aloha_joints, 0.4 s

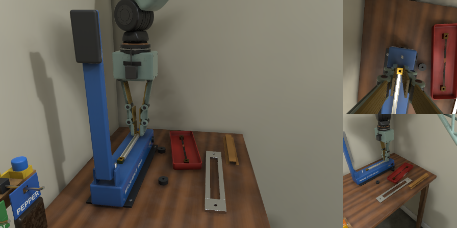R joints 20 56 79 1 46 -111, 906 -312 86, 0 1 -100, -100 -1 0, 14. Torso joints 160. Camera 692 451 400, 13 -94 -32, -99 -14 1
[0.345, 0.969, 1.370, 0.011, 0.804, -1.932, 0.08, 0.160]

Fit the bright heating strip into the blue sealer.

[0.345, 0.969, 1.371, 0.011, 0.803, -1.933, 0.17, 0.160]
